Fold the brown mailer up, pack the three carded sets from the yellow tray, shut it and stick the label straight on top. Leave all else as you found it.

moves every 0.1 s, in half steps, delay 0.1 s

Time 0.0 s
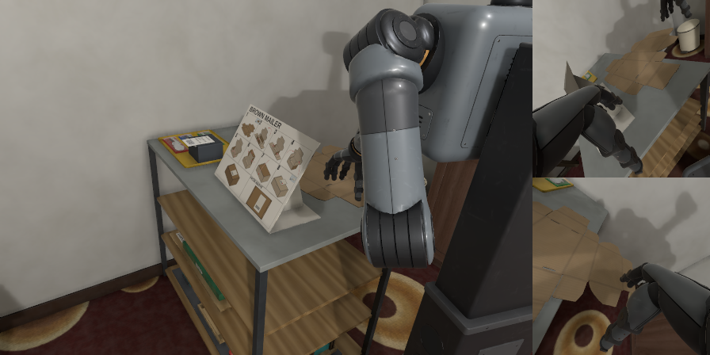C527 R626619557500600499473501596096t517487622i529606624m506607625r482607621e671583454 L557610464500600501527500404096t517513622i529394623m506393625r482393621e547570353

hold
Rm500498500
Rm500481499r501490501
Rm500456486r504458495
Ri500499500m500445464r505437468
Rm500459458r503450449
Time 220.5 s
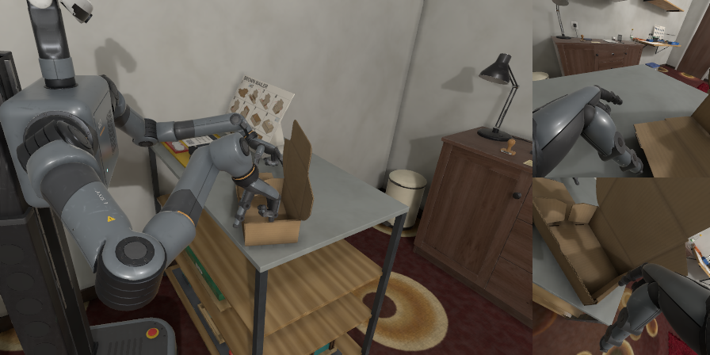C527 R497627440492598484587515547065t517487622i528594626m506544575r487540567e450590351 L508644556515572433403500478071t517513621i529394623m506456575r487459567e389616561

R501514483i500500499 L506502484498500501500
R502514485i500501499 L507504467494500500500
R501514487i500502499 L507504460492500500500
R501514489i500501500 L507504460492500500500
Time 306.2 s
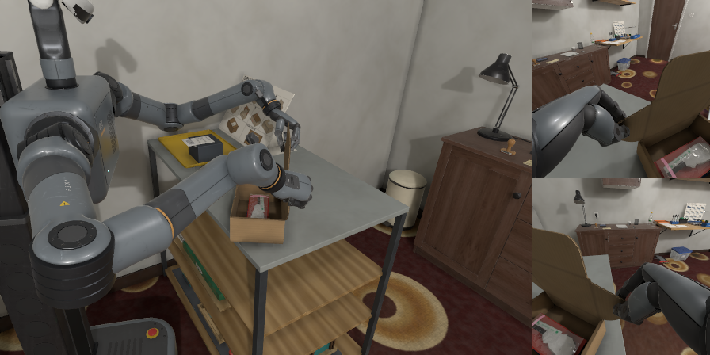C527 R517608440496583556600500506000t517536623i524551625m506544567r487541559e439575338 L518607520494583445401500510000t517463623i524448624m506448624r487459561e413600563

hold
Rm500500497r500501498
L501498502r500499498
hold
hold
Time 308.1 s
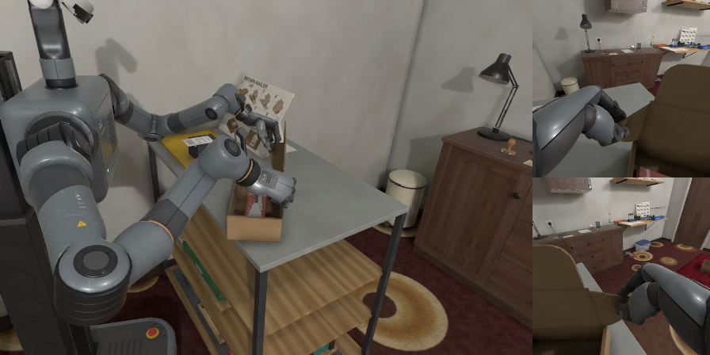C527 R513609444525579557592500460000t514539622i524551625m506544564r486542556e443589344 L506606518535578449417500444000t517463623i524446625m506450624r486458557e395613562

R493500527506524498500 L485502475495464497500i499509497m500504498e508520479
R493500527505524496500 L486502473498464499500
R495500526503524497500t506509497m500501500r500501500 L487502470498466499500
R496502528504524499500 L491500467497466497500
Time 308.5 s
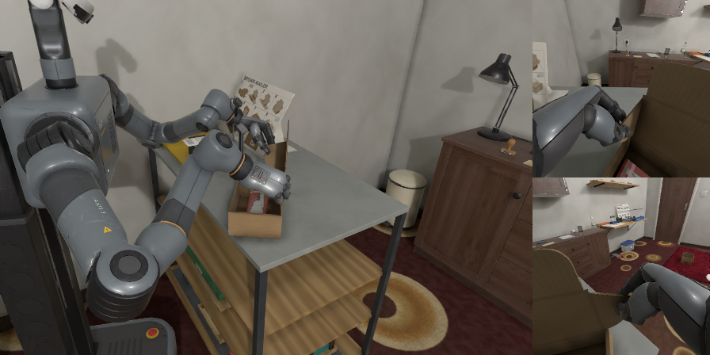C527 R512609447537576553582500443000t514539622i524551625m506544564r486543556e449597353 L503607514550576460437501422001t519463624i524443626m506450624r486458557e397617557

R496502530504524499500e535524555 L492502467497466497500
R499502532503524497500e536520558 L497502468497466497500t498487495i499514495m500502499
R501502533503524497500e532520561 L499502467497468497500
R502502535503520497500t507507498i499485494 L502502464498474499500
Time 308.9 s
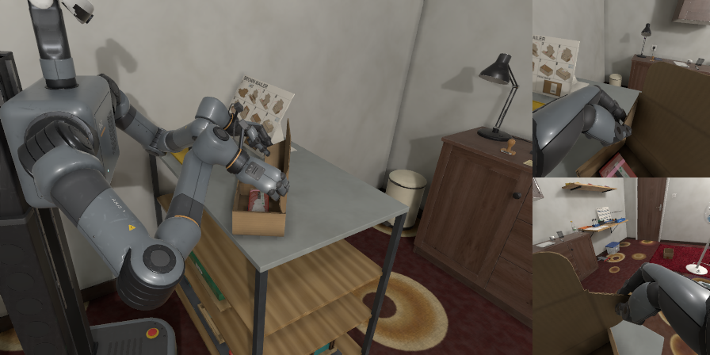C527 R512609452548575546569500428000t515540622i524552625m506545563r486543556e455602364 L502607510563574475463501407002t520463624i525440627m506449624r486458557e405621549

R504500534503514497500 L505500465498478499500t496488496
R505502532 L505500467498488499500
R506500527500496500500t502510497 L507500473500496500500
R504500520
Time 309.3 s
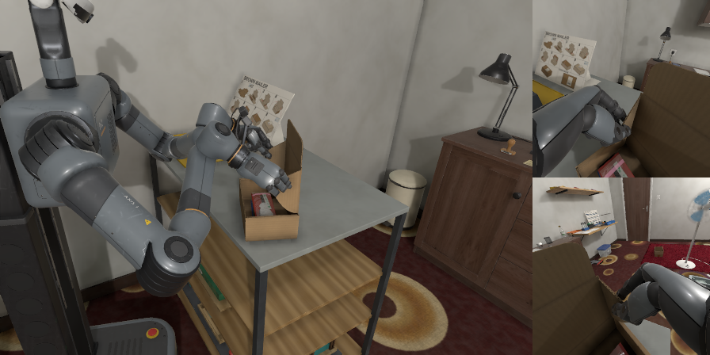C527 R514609457552573543564500423000t520535623i524554626m506545564r486543556e459603372 L503607506566573484476501403003t519463624i525439627m506449624r486458557e411621542

hold
L502500487498506501500
hold
Rt499512496 Lt495487496
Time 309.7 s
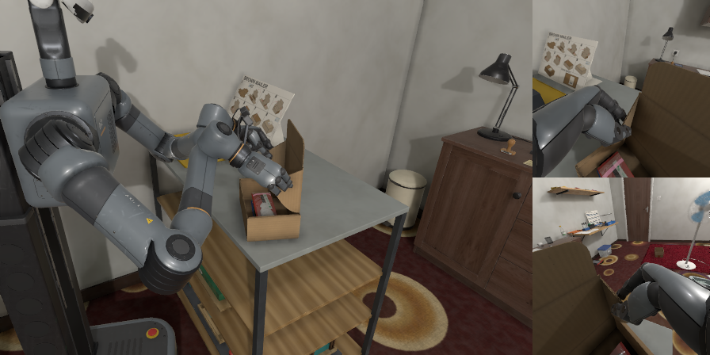C527 R514609457553573543564500423000t520535624i524554626m506545564r486543556e459603373 L504606506566573485477500403004t520464624i525439627m506449624r486458557e412621542

R495502512500496500500t499509497i499486495 L502502493500508500500t496490497i499513496m500502499
R489500513500502500500t500503499i500495498 L507502510500516500500t499497499i500504499m500501500
R484500511502506501500t500499500i500501500 L511502530498524501500t500501500i500499500m500499500e470492540
R492500500501494502500t500498500i500501500 L506500534499528502500t500502500i500499500
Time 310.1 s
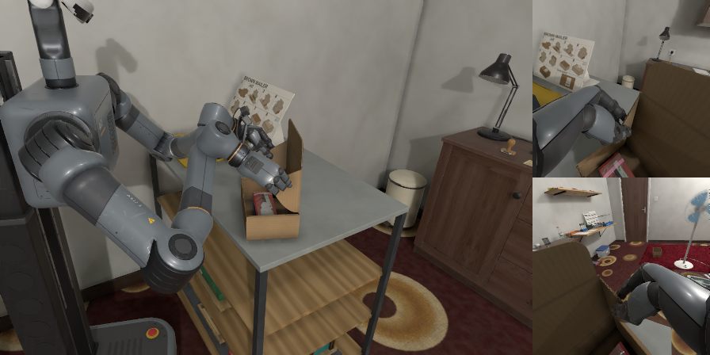C527 R513609458554573542561500421000t520535623i524556626m506545564r486543556e460605375 L505607509565573479470500405005t520464624i525438627m506448625r486458557e409621546

R502500487497478503500t500498500i500501500 L500500527501532504500t500502500i500498500m500498500
R507500475497468503500t500497500i500502500e479474433 L500498521503534503500t500503500i500498500m500497500
R509500472497464503500t500494500i501506499m500500502r500499502e473468427 L502500520503534503500t500506500i501494499m500492500r500501501
R512500476497464503500t498489500i501513498m500499505r500499505e468470432 L505500524504536505500t499510500i501492497m500487500r500501505
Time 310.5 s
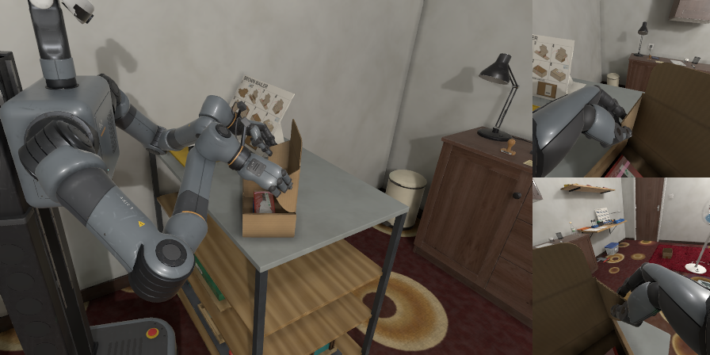C527 R514609454543575550576500435004t519531624i525559626m506545564r486543557e455600363 L505607514556575465447500415012t519468624i525434627m506444625r487458557e400618554

R513498482497464503500t498489500i501513498m500498507r500499505e470464438 L506498527504536505500t498511500i501491497m500486500r500502506
R515498481497464503500t498493500i501508499m500499507r500499505e469464444 L508500527501536504500t498506500i500497499r500501506
R516494477497466503500t499498500i500501500m500500506r500499505e472462452 L507494525501532504500t498500500i500503500m500498500r500501505
R503468462498478501500t499495500i500504501r500499504e468452449 L491466534502522501500t499503500i500499500m500496500
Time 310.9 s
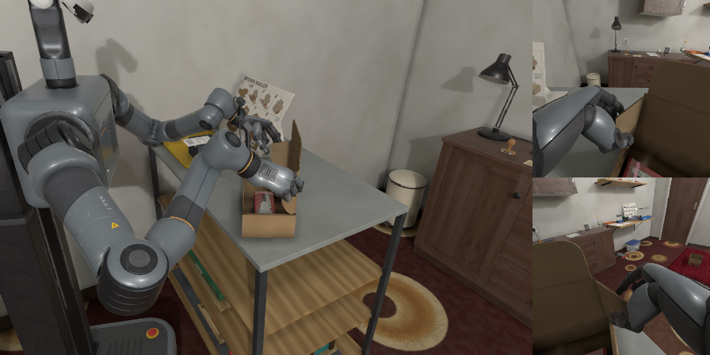C527 R516608450526578557591500458019t517521624i526570624m506543573r487541564e449592350 L506606519542578453427499432030t517476624i526428625m506431625r487460564e395614561

R489442449498488501500t500494500i501506500r500499503 L477436542502512499500i500498500m500496500r500500502
R482452459t500495500m500500501 L476434532506510500500
R485478475502494499500t500498500i500503500 L489448512515510502500
R489500484506486498500 L504458493524514503500
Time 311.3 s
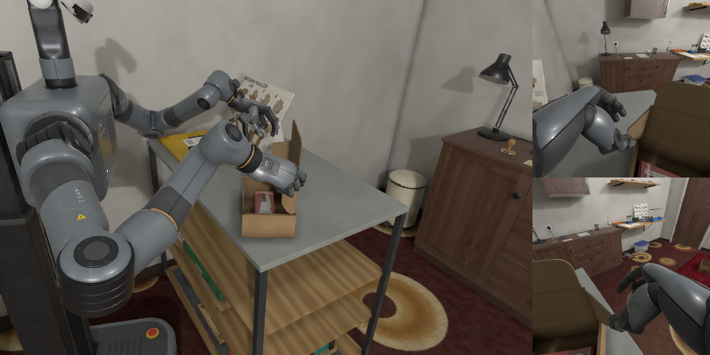C527 R513599442523578559593500464027t517516624i526576625m506544575r487540566e442583341 L502594525538580454421503439036t517479624i526427625m506427625r487460566e395607567

R490512486512478499500 L513458482530518502500
R483522486516472499500 L514458477532518501500
R478528488516470499500 L512458476532518501500
R476530490516470497500 L512458476532518501500
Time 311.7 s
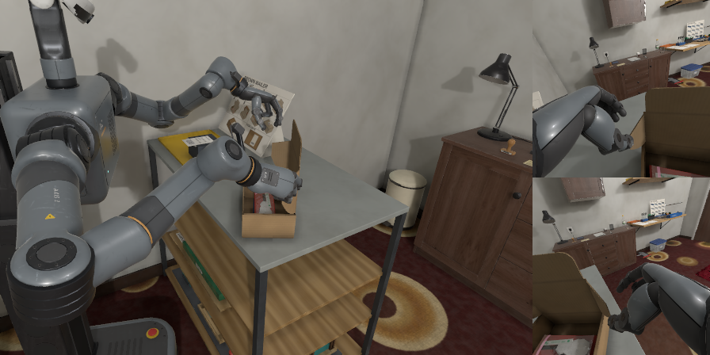C527 R509604439510571570599502484027t517516624i526577625m506544575r487540567e430579334 L504585521532590470413515453036t517479624i526427625m506427625r487460566e405597569

R479532493518470497500e459474481 L514460477530518502500
R482534497518468499500e476468488 L516460475530518504500
R483534499518470499500 L516460475532518503500
R482536509522476498500 L515464473532518501500
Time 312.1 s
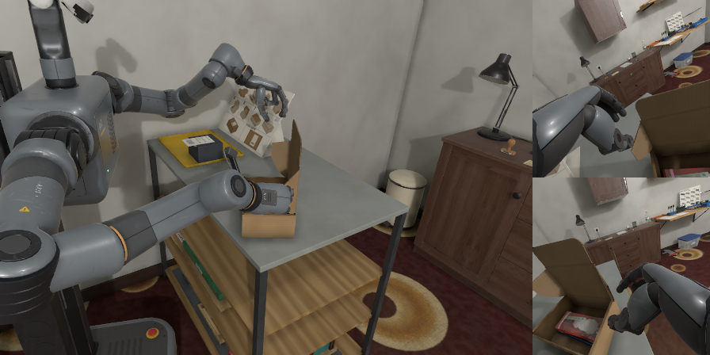C527 R504611439494561579600501507027t517516624i526577625m506544575r487540567e423573331 L507576516527596489407522470036t517479624i526427625m506427625r487460566e415587567

R481542522525484499500 L516468468529518500500
R486548537528492502500 L522472454524514497500
R490550551530496504500 L532478439517508493500
R491550557531500506500 L540488422509504489500
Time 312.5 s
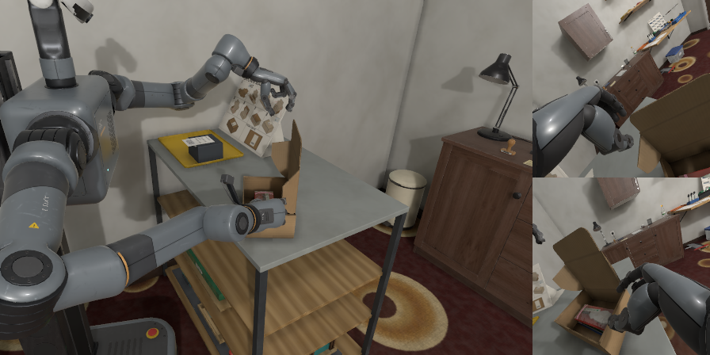C527 R501620447486543589599499516027t517516624i526577625m506544575r487540567e423589334 L512570507528596504405528484036t517479624i526427625m506427625r487460566e426579562

R491548555526500505500 L542498415504502486500e549490454
R493542542520500503500 L534504432501500487500
R495534524511500503500 L524510453499500490500
R497532511504500501500 L513520473
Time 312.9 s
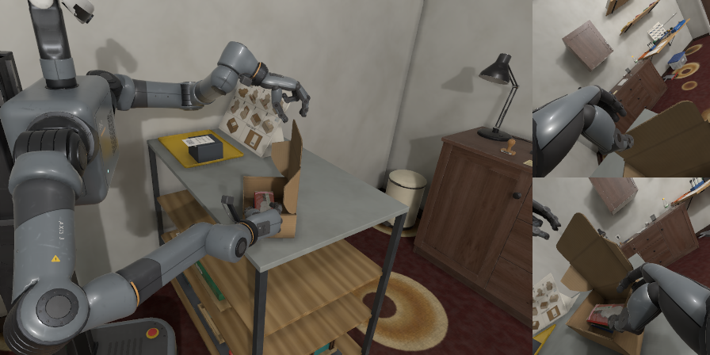C527 R499629456485528595599500516027t517516624i526577625m506544575r487540567e422605342 L520571492536593506408537486036t517479624i526427625m506427625r487460566e435578553

R499530504 L505532490
R500520500 L501546498
Rt496500500 L500550500
Rt493499500 L501534502
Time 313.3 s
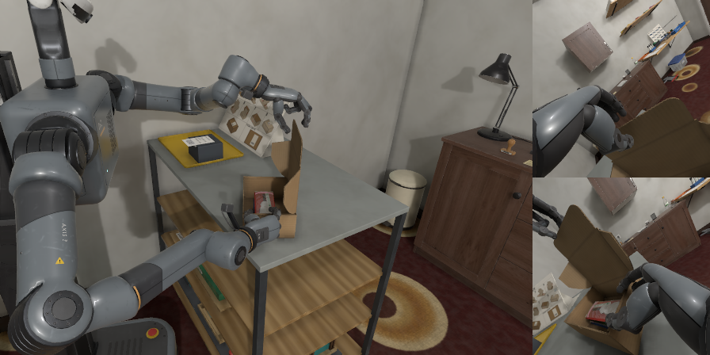C527 R499632457485527595599500516027t522517624i526577625m506544575r487540567e423606343 L521579490537593506408537486036t517479624i526427625m506427625r487460566e434583553

Rt492499500
Rt491499500
Rt490499500
Rt489499499 L501500502500502500500t500495500i500503500m500503500
Rt488499499 L503502503500512500500t500493500i499506500m500505500
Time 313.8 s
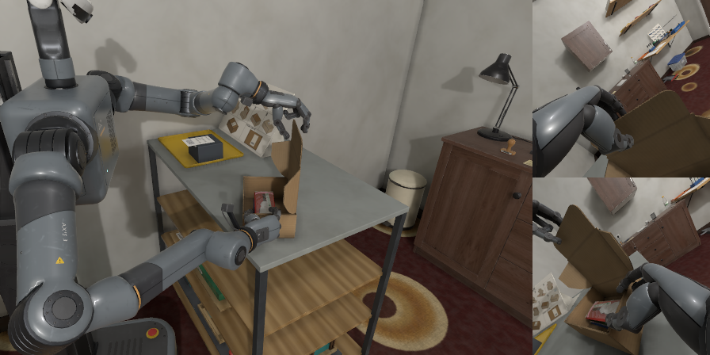C527 R499632457485526595599500516027t521517624i526577625m506544575r487540567e423606342 L521581490537593506408537486035t517479624i526427625m506427625r487460566e433584553

R500510500t488499499 L504504505500522500500m500505500
Rt487499499 L504504505500516500500t500498500i500501500m500501500
L503502503500506500500t500494498i500503499m500503499r500500499
Rt487498499 Lt500499500i500502500m500502500r500500501
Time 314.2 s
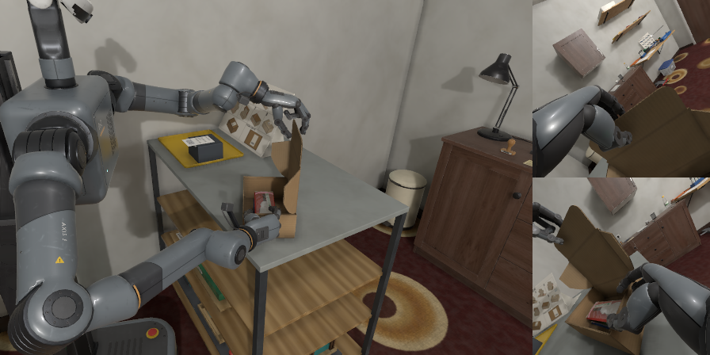C527 R499632457485526595599500516026t519517624i526577625m506544575r487540567e423606342 L521581491538593502407538496024t517472624i525432625m506432624r487460566e430584556

Rt487498499 Lt500498500i500503500m500503500r500500501
L502502499t500498500i500504500m500504500
Rt486498499 Lt500496500i500505500m500505500
Lt500496500i500505500m500505500
